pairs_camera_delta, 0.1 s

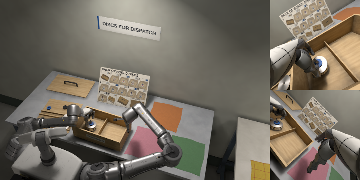R -49 226 1676, -2 73 68, 3 -68 73, 104, tips 9 -10 133, 25 112 135, 6 113 135, -11 113 131. L -330 232 1866, 13 77 62, -40 62 -68, 25, tips 15 -22 122, 17 -80 124, 7 -47 80, -11 -43 71. Base. Camera 1539, 2 -73 -68

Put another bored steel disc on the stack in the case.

R: middle middle_x=+0 middle_y=+0 middle_z=+0 | L: grip=+3 thumb thumb_x=-1 thumb_y=+2 thumb_z=+0 index index_x=+0 index_y=-2 index_z=+0 middle middle_x=+0 middle_y=+0 middle_z=+0 ring ring_x=+0 ring_y=+0 ring_z=+0 | base forward=+0 left=+0 turn_left=+0.0
